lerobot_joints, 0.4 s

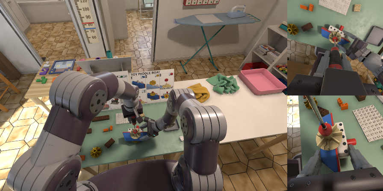R joints 7 36 71 67 88 42 7, 384 -75 69, 13 66 -74, 99 -17 2, 69. L joints -34 19 28 95 2 38 38, 380 -31 270, 0 -2 -100, 9 -100 2, 30. Torso joints 770. Base. Camera 18 -16 901, 63 -12 -77, -19 -98 0
{"right_j1.pos": 6.5, "right_j2.pos": 36.1, "right_j3.pos": 71.1, "right_j4.pos": 67.1, "right_j5.pos": 88.0, "right_j6.pos": 42.3, "right_j7.pos": 7.1, "right_grip.pos": 74, "left_j1.pos": -33.9, "left_j2.pos": 19.1, "left_j3.pos": 27.9, "left_j4.pos": 95.0, "left_j5.pos": 1.5, "left_j6.pos": 37.6, "left_j7.pos": 38.0, "left_grip.pos": 32, "t1.pos": 769.6, "forward.pos": 0.0, "left.pos": 0.0, "turn_left.pos": 0.0}

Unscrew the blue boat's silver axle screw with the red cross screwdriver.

{"right_j1.pos": 6.5, "right_j2.pos": 36.1, "right_j3.pos": 71.0, "right_j4.pos": 67.2, "right_j5.pos": 87.8, "right_j6.pos": 42.3, "right_j7.pos": 7.4, "right_grip.pos": 63, "left_j1.pos": -34.0, "left_j2.pos": 19.3, "left_j3.pos": 27.9, "left_j4.pos": 95.3, "left_j5.pos": 1.4, "left_j6.pos": 36.8, "left_j7.pos": 90.7, "left_grip.pos": 22, "t1.pos": 769.4, "forward.pos": -0.1, "left.pos": 0.0, "turn_left.pos": 0.0}
